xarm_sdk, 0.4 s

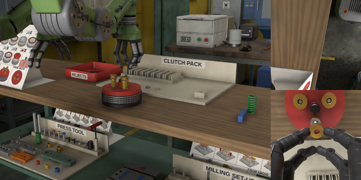R 601 -67 1038, 0 0 -100, 5 100 0, 20, tips 18 -16 147, 18 20 147, -18 7 143, -18 -6 143. L 468 219 1037, 0 -1 -100, -100 -9 0, 126, tips 18 91 135, 18 -91 136, -18 -90 136, -18 91 136. Base. Camera -449 -799 1302, 80 54 -28, 55 -83 -2
right.set_servo_cartesian([600.9, -67.4, 1037.9, 180.0, -0.2, 177.3])
right.set_gripper_position(134)
right.move_thumb(18.4, -15.7, 147.0)
right.move_index(18.4, 20.2, 146.8)
right.move_middle(-18.4, 6.7, 143.1)
right.move_ring(-18.4, -6.2, 143.3)
left.set_servo_cartesian([468.3, 219.4, 1036.6, 179.9, -0.3, -84.8])
left.set_gripper_position(850)
left.move_thumb(18.4, 90.7, 135.4)
left.move_index(18.4, -91.1, 135.6)
left.move_middle(-18.4, -90.2, 135.8)
left.move_ring(-18.4, 90.7, 135.6)
base.move(0.0, 0.0, 0.0)

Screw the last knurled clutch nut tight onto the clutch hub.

right.set_servo_cartesian([598.0, -70.2, 1015.7, 180.0, -0.2, 177.4])
right.set_gripper_position(36)
right.move_thumb(18.4, -4.9, 143.0)
right.move_index(18.4, 4.3, 141.6)
right.move_middle(-18.4, 2.6, 141.3)
right.move_ring(-18.4, -2.0, 141.5)
left.set_servo_cartesian([468.4, 219.3, 1036.6, 179.9, -0.3, -84.8])
left.set_gripper_position(848)
left.move_thumb(18.4, 90.6, 135.4)
left.move_index(18.4, -90.6, 135.1)
left.move_middle(-18.4, -90.5, 135.7)
left.move_ring(-18.4, 90.3, 135.3)
